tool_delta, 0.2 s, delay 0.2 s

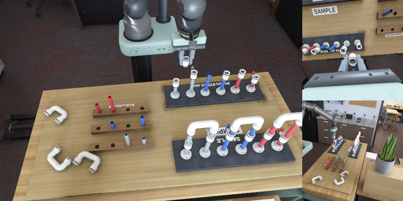R 110 583 623, 0 100 0, -100 0 -8, 24. Base. Camera 803, -3 80 60, 100 4 0

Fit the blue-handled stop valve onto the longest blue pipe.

R507411515500500500476 B500500500
